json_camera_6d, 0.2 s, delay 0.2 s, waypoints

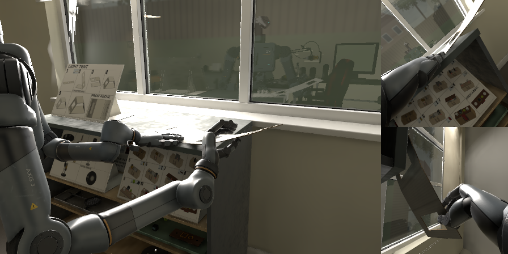R 126 27 822, 85 -32 41, -47 -82 32, 18, tips 17 29 123, 25 64 124, 6 64 124, -14 64 121. L -101 113 1023, 33 79 51, -67 58 -46, 29, tips 58 -103 74, 33 -143 96, 6 -153 101, -22 -145 97. Base. Camera 1192, -2 -96 -28
{"right": {"position": [0.126, 0.027, 0.822], "rotation": [-0.239, 0.467, 0.851, -0.467, -0.824, 0.321], "gripper": 0.018, "thumb": [0.017, 0.029, 0.123], "index": [0.025, 0.064, 0.124], "middle": [0.006, 0.064, 0.124], "ring": [-0.014, 0.064, 0.121]}, "left": {"position": [-0.101, 0.113, 1.023], "rotation": [0.663, 0.196, -0.723, -0.674, 0.577, -0.461], "gripper": 0.029, "thumb": [0.058, -0.103, 0.074], "index": [0.033, -0.143, 0.096], "middle": [0.006, -0.153, 0.101], "ring": [-0.022, -0.145, 0.097]}, "base": [0.000, 0.000, 0.000]}

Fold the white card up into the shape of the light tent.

{"right": {"position": [0.112, -0.007, 0.831], "rotation": [-0.174, 0.523, 0.834, -0.485, -0.783, 0.389], "gripper": 0.019, "thumb": [0.016, 0.029, 0.123], "index": [0.025, 0.064, 0.125], "middle": [0.006, 0.064, 0.124], "ring": [-0.014, 0.065, 0.121]}, "left": {"position": [-0.101, 0.117, 1.024], "rotation": [0.656, 0.206, -0.726, -0.688, 0.559, -0.464], "gripper": 0.023, "thumb": [0.058, -0.103, 0.075], "index": [0.032, -0.139, 0.101], "middle": [0.006, -0.148, 0.106], "ring": [-0.022, -0.142, 0.099]}, "base": [0.000, 0.000, 0.000]}
